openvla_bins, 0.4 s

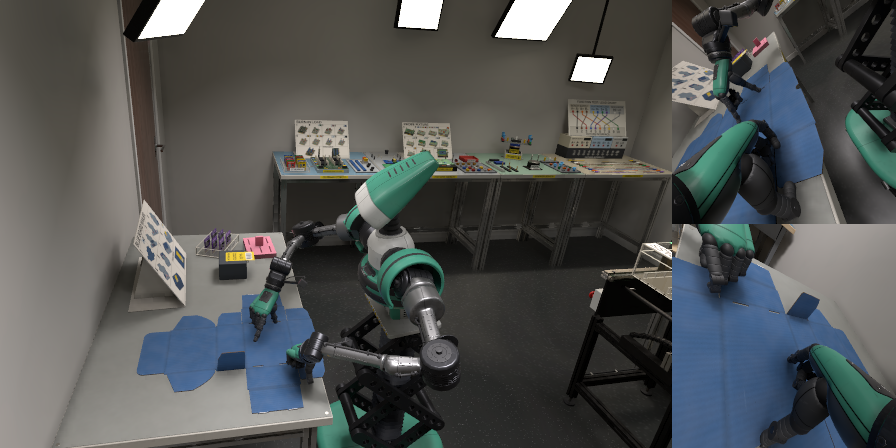R -238 360 1616, -8 92 39, -46 32 -83, 73, tips 13 -13 122, 15 107 123, 6 44 75, -10 40 66, -21 39 60. L -96 454 1450, -9 89 45, 38 45 -81, 33, tips 16 -13 108, 16 -79 107, 6 -44 74, -10 -40 66, -21 -39 60. Base. Camera 1845, 7 -92 -40

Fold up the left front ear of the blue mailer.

128 128 128 128 128 128 155 128 128 128 128 128 128 128 128 128 128 128 128 128 128 128 128 115 126 128 128 128 50 127 126 127 128 128 128 128 128 128 128 128 128 128 128 128 128 128 128
